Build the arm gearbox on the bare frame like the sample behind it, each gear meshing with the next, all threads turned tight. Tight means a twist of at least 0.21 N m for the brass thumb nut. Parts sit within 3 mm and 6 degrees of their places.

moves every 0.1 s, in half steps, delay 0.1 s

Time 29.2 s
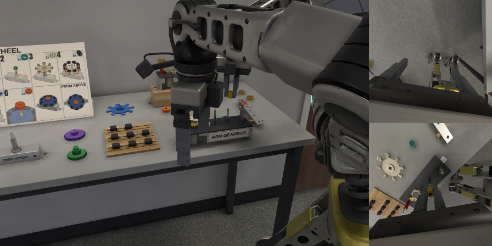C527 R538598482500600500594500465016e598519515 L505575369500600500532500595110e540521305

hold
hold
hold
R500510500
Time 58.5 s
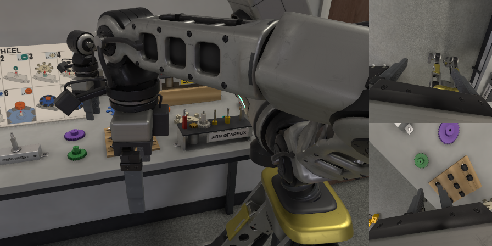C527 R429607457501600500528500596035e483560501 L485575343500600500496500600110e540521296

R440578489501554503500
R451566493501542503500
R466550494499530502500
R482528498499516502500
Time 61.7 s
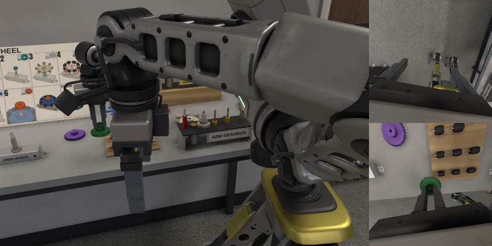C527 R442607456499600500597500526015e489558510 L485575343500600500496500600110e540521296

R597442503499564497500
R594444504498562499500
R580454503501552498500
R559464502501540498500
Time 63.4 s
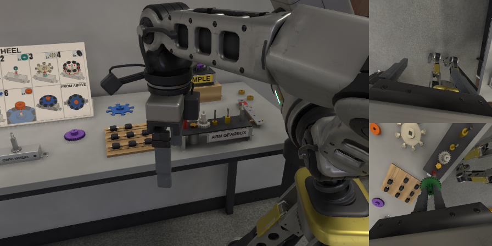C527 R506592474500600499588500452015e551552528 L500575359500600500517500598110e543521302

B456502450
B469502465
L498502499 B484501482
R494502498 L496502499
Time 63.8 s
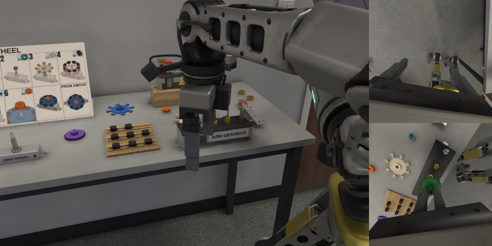C527 R528592479500600500582500442015e580552528 L510575366500600500528500596110e546521304

R494502498 L496502499
hold
hold
hold
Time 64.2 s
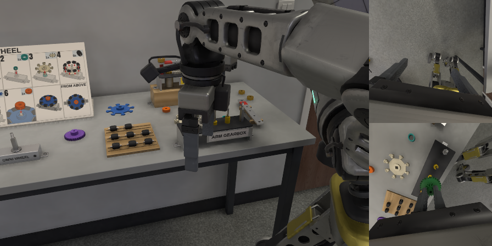C527 R527593479500600500582500443015e578552527 L509575365500600500528500596110e546521304

hold
R500502500
R499514502
R497526501
R497520501
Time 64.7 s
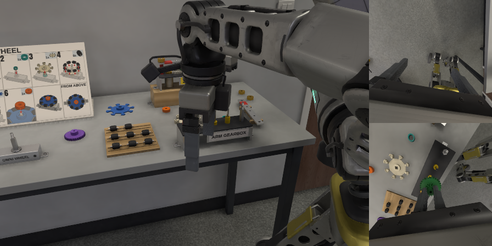C527 R527595479500600500582500442015e579553528 L509575365500600500528500596110e546521304

hold
hold
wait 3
R498500499
hold
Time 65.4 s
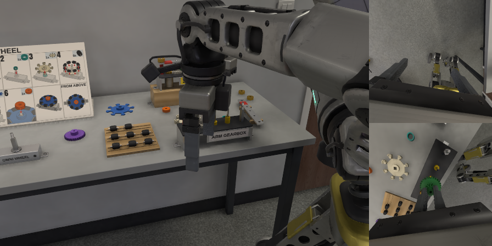C527 R527596479500600500582500442015e579554528 L509575365500600500528500596110e546521304

hold
hold
R500516500
R502532501
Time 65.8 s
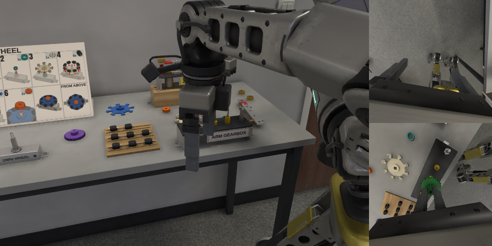C527 R527598479500600500582500442015e579554528 L509575365500600500528500596110e546521304

R502530501
R502522501
R500522500
R500528500
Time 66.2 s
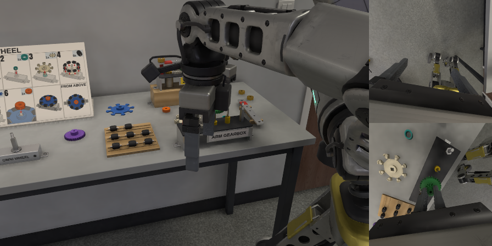C527 R527604479500600500582500442015e579557528 L509575365500600500528500596110e546521304

R500528500
R500526500
R500524500
R500522500
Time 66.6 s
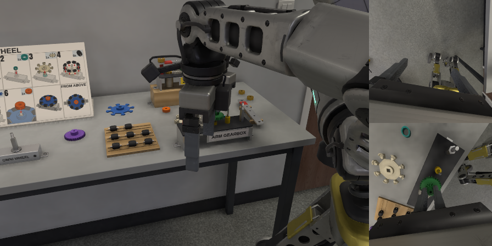C527 R527610479500600500582500442015e579559529 L509575365500600500528500596110e546521304

R500518500
R500516500
R500508500502498501500
hold
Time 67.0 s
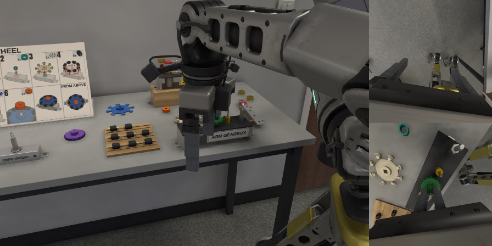C527 R527613479500600500582500443015e579560529 L509575365500600500528500596110e546521304

R500504500500500500500
hold
R500504500500500500512
hold
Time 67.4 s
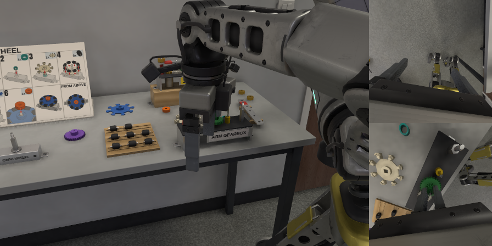C527 R527613479500600500582500443028e579560529 L509575365500600500528500596110e546521304

R500500500
hold
R499494502500500500516
R497472508
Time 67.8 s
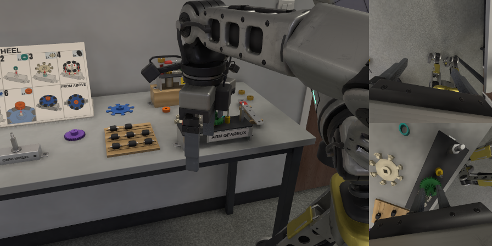C527 R527613479500600500582500443043e579560529 L509575365500600500528500596110e546521304

R493452521
R484466551500502500500
R473498580e526500510
R469528593500502500500
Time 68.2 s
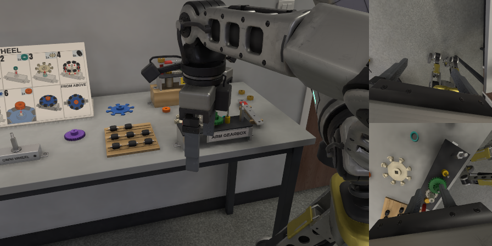C527 R523607490500600500582500442043e583559530 L509575365500600500528500596110e546521304

R469546591500502500500
R470556589
R471556585502502501500
R476546572
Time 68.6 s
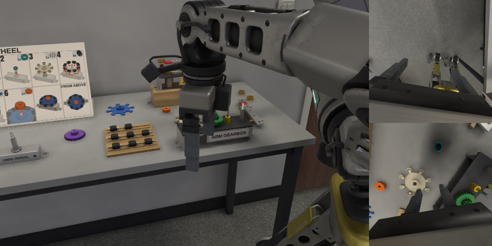C527 R517618509500600500581500441043e585563531 L509575365500600500528500596110e546521304

R483534553500502500500
R490520528
hold
hold
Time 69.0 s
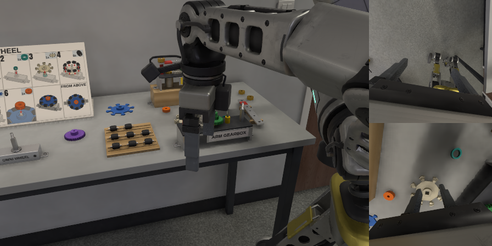C527 R514622517501600500580499440043e585565531 L509575365500600500528500596110e546521304

hold
B503500504
B510500514
B519501529
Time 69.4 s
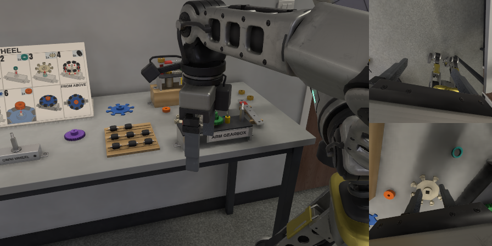C527 R511622516500600500581500442043e581565532 L508575364500600500527500596110e546521303

L496502499 B529501543
R496500499 B537502555
R496500499 B542502564
L501500498 B545503569
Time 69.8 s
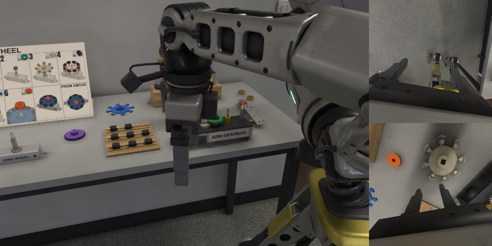C527 R479622503500600500589500455043e546565529 L501575353500600500511500599110e548521298

R499500497 B547503571
B546503570
B542503565
B537502557
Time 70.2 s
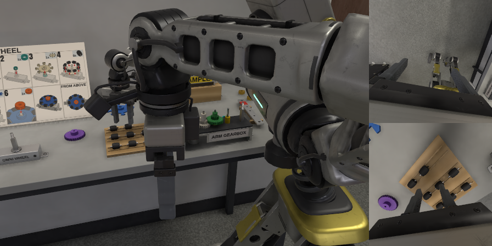C527 R441622478501600500597499475043e501565518 L494575336500600500490500599110e552521293

B530501545
R501500503 L499500502 B521501532
B511501517
R503498503
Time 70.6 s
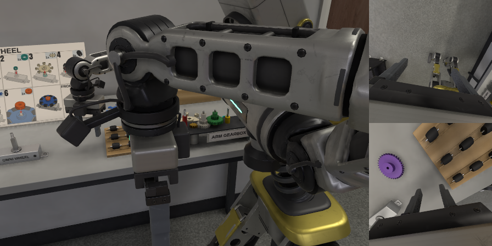C527 R424623463501600500599499485043e479565509 L491575327500600500479500598110e554521290

R503498503 L501498503
hold
R500500500
hold
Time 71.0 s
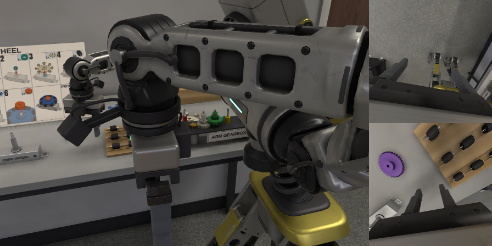C527 R425622463500600500599500485043e480565509 L492575328500600500480500598110e554521291

hold
R486490516
R466482535
R449488552500502500500
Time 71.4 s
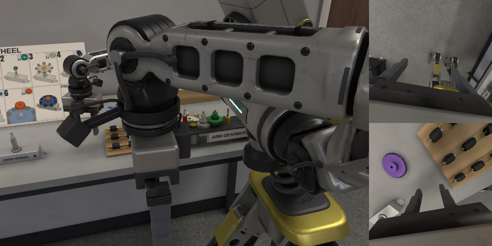C527 R422620467500600500599500485043e480565509 L492575327500600500480500598110e554521291

R441502564
R440520567500502500500
R442530562
R452532551
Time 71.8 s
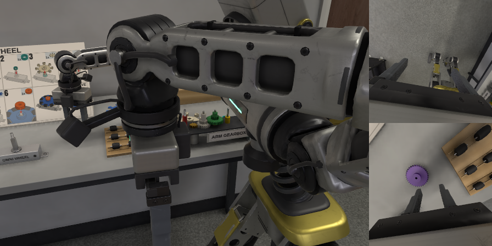C527 R409623481501600499599499484043e476566505 L492575327500600500480500598110e554521291

R466526536501502503500
R482514519
R494504506
hold
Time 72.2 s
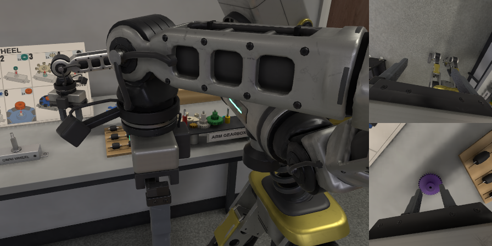C527 R404627486500600500599500483043e474568503 L492575327500600500480500598110e554521291

hold
hold
hold
R502500501
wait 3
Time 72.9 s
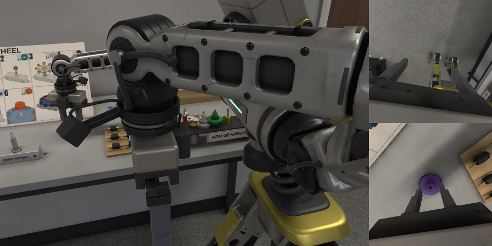C527 R404627486500600500599500483043e474568503 L492575327500600500480500598110e554521291

R498516499
R498530499
R500532500
R500522500
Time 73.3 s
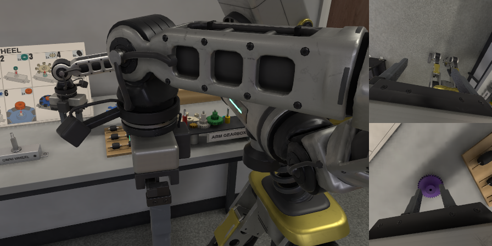C527 R404632486500600500599500483043e474570503 L492575327500600500480500598110e554521291

R500512500
R500504500
hold
R500500500500500500460
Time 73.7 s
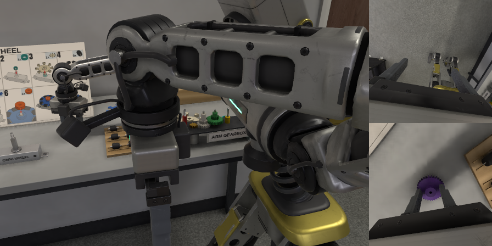C527 R404633486500600500599500483043e474570502 L492575327500600500480500598110e554521291

R500500500500500500460
R500500500500500500468
hold
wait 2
R510478489
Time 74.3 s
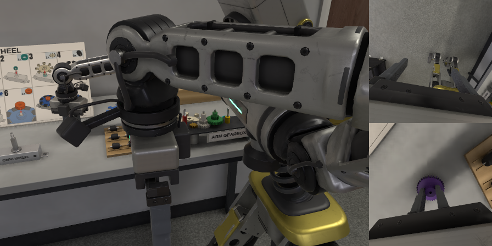C527 R404633486500600500599500483025e474570502 L492575327500600500480500598110e554521291

R521454476
R534440459500498500500
R544438448
R554444439
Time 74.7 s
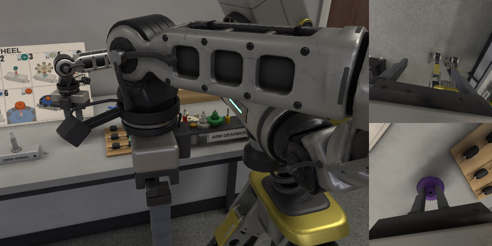C527 R411622478499600500599501484025e477566507 L492575327500600500480500598110e554521291

R560454434e514478514
R561460431
R562460429
R562458429
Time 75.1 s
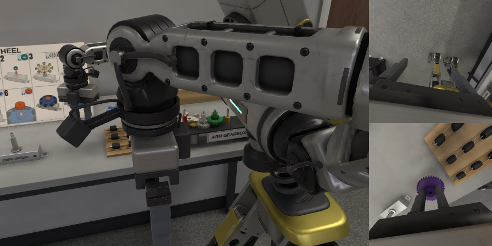C527 R424612463499600500599501484025e480562509 L492575327500600500480500598110e554521291

R561458431499498497500
R560460428
R560460428
R561460431
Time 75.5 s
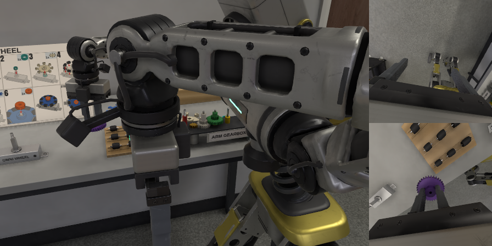C527 R437603448500600500599500485025e478559506 L492575327500600500480500598110e554521291

R558460434500498500500e484472475
R548468445e485472476
R536476460
R521488478
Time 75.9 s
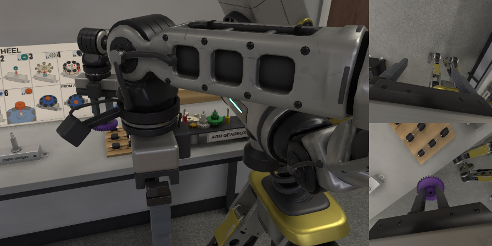C527 R448596436500600500599500485025e475554501 L492575327500600500479500598110e554521291

hold
hold
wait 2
B499500499
B494500492
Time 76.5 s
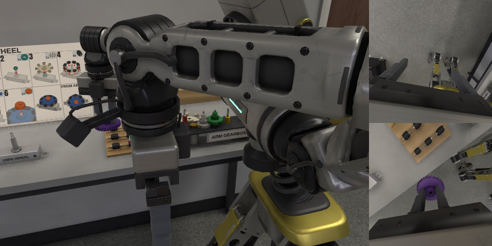C527 R449596435500600500599500485025e475554501 L492575327500600500480500598110e554521291

B485500480
R501498503 B475501466
R503498503 L503498503 B466502454
B458502443
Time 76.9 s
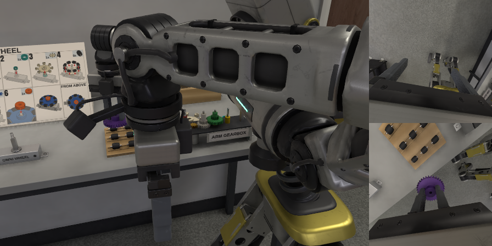C527 R459596444500600500598500478025e494554510 L494575334500600500487500599110e553520293

B452502435
B448503430
R502498501 L500500500 B446504427
B447504428
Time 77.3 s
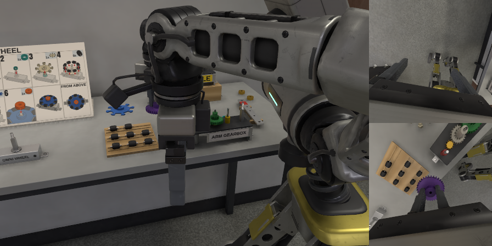C527 R490596466500600500591500459025e540554523 L502575351500600500507500600110e551520299

B450503431
B455503438
B461502446
B469502457
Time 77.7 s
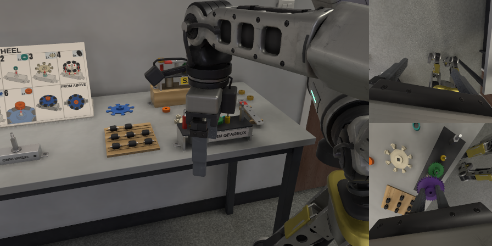C527 R526596480500600500581500441025e583554526 L513575365500600500527500596110e551520304

B478501470
R496502499 B489500485
L499500497
hold
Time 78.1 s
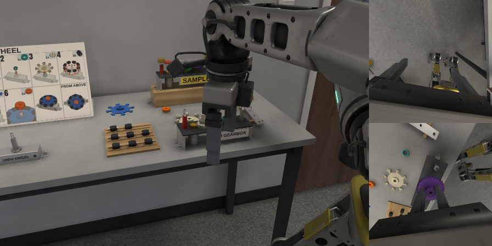C527 R539596483500600500576500435025e596554525 L519575369500600500534500594110e551520305

R498500499
hold
L500500500
hold
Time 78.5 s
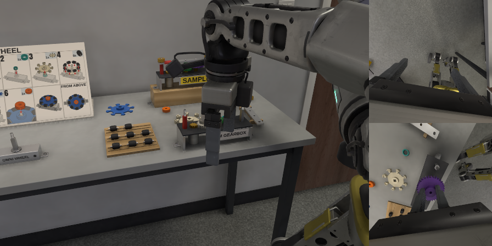C527 R538596483500600500576500435025e595554526 L518575369500600500534500594110e551521305

hold
hold
R499514497
R495524496500498500500
R497518497
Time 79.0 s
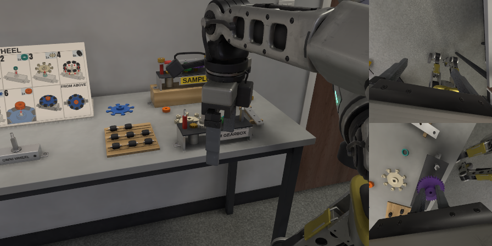C527 R538599482500600500577500436025e595555526 L518575369500600500534500594110e551521305

R498506499
hold
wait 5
R498498499
hold
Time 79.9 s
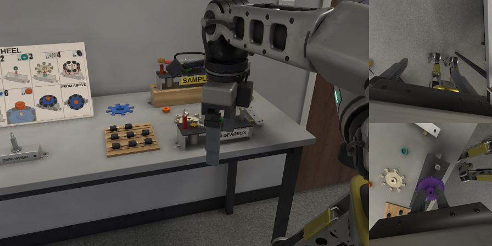C527 R538599482500600500577500436025e594555525 L518575369500600500534500594110e551521305

hold
R500500500
R502504501500502500500
R502512501500508500500
R502518501500512500500
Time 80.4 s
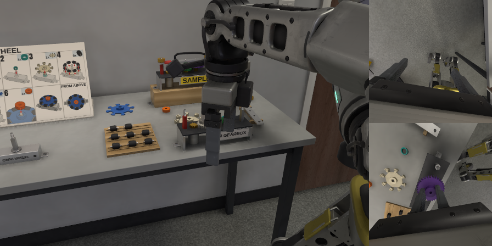C527 R538600482500600500576500435025e594555526 L518575369500600500534500594110e551521305

R502522501500512500500
R502522501500508500500
R500522500
R500522500
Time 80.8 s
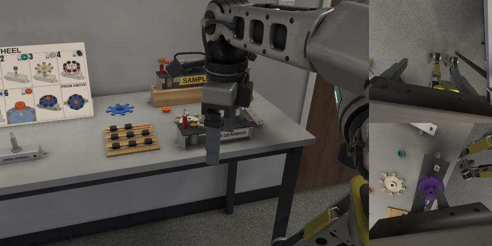C527 R538605483500600500571500430025e595557526 L518575369500600500534500594110e551521305

R500524500
R500526500
R500524500
R500520500
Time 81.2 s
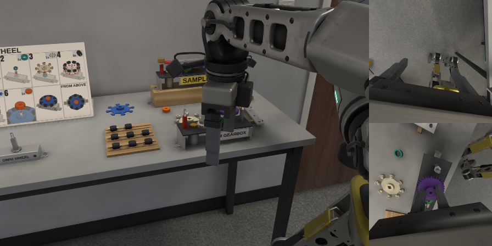C527 R538610482500600500571500430025e595560526 L518575369500600500534500594110e551521305

R500518500
R500514500
hold
hold
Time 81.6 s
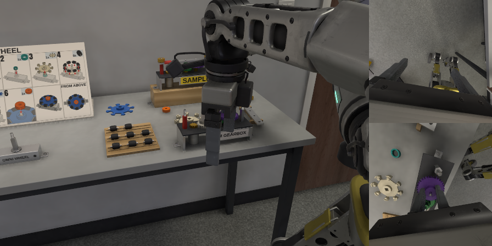C527 R538613482500600500571500430025e595561527 L518575369500600500534500594110e551521305

R500504500500500500512
hold
hold
hold
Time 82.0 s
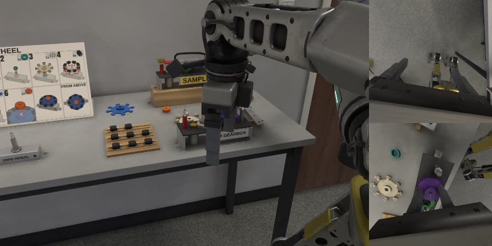C527 R538613482500600500571500430037e595561527 L518575369500600500534500594110e551521305

R502486505500498500513
R505458510500496500500
R515442523500488500500
R527444542500474500500
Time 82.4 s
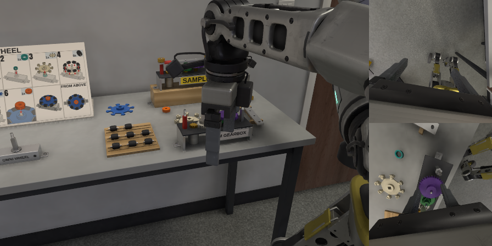C527 R540606485500600500574500433050e597559527 L518575369500600500534500594110e551521305

R537466558500466500500
R539492563500464500500
R539516563501462498500
R538532560501462498500e564514510
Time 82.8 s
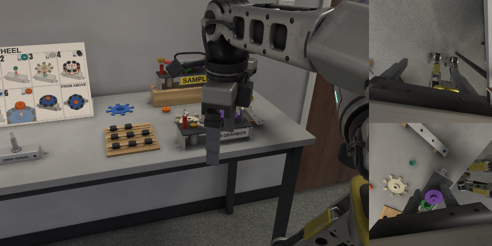C527 R548603498500600500590500455050e611561531 L518575369500600500534500594110e551521305

R537540562500462500500
R539542563500462500500
R539544563500464500500
R540544561500464500500
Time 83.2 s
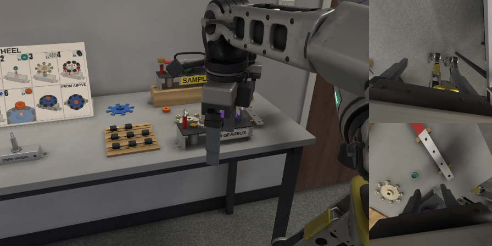C527 R556612512500600499598500482050e625565532 L518575369500600500534500594110e551521305

R539546563500462500500
R537548562502462501500
R533548555503468499500
R526548541501474498500
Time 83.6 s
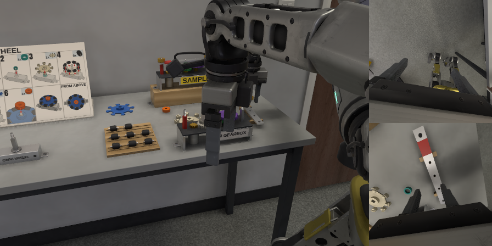C527 R565623525500600500600500509050e636568530 L518575369500600500534500594110e551521305

R516538525500484500500
R507518511
hold
hold
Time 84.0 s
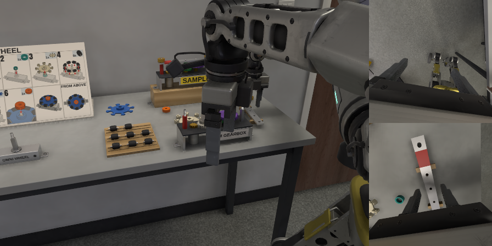C527 R567628528500600500599500516050e639568530 L518575369500600500534500594110e551521305

R499514497
R499528497
R499530497
R498522499
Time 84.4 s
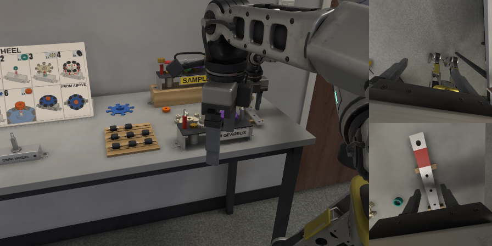C527 R566632528500600500599500516050e638569530 L518575369500600500534500594110e551521305

R500512500
hold
hold
R500500500500500500460
R500500500500500500460
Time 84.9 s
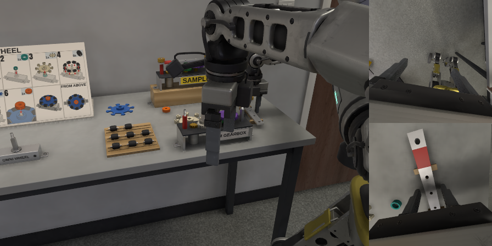C527 R566634528500600500599500516050e638569530 L518575369500600500534500594110e551521305

R500500500500500500460
R500500500500500500490
R500500500500500500490
R500500500500500500490
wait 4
R492482493500490500500
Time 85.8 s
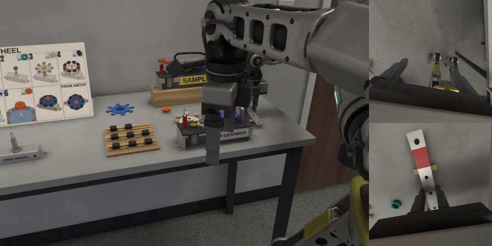C527 R566634528500600500599500516025e638569530 L518575369500600500534500594110e551521305

R481462482500478500500
R465442468500462500500
R452434455500448500500
R441438445500434500500e432480505
